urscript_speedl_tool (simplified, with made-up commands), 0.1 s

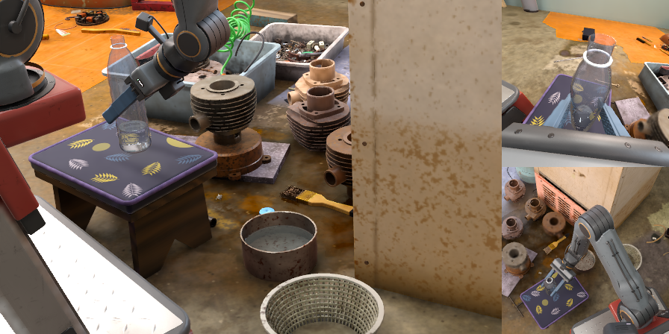R -294 627 1458, -65 64 42, 55 1 84, 60. Camera 898, -4 47 88, 100 8 0

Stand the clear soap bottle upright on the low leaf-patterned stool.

speedl(in_tool([0.001, -0.001, 0.006, 0.00, 0.00, 0.00]), a=5)
rq_move(56)
